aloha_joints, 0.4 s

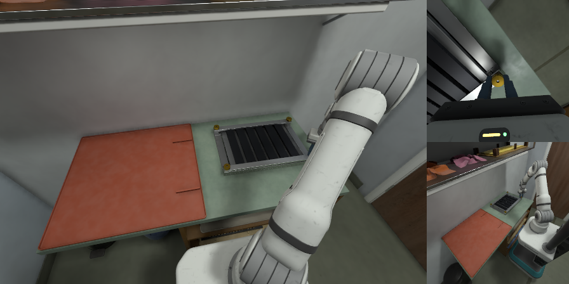R joints 46 39 98 0 43 170, 445 -404 871, -1 0 -100, -59 -81 0, 25. Torso joints 488. Base. Camera 2 135 1519, 67 -13 -73, -19 -98 0
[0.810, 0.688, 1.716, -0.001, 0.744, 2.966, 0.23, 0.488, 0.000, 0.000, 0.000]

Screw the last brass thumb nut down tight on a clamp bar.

[0.808, 0.688, 1.713, -0.001, 0.748, 2.968, 0.36, 0.488, 0.000, 0.000, 0.000]
